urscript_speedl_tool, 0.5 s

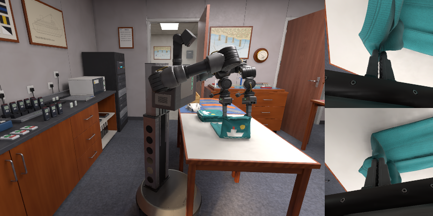R 425 342 1069, 8 99 -8, 6 8 100, 2. L 586 343 1063, -2 96 -28, 5 28 96, 5. Base. Camera 509, 0 27 96, 100 0 0

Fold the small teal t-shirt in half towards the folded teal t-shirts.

speedl(in_tool([0.003, -0.011, 0.001, 0.02, 0.00, 0.02]), a=5) # right
rq_move(245) # right
speedl(in_tool([0.003, -0.016, 0.004, 0.00, 0.00, 0.03]), a=5) # left
rq_move(248) # left
set_base([0.000, 0.000, 0.054])
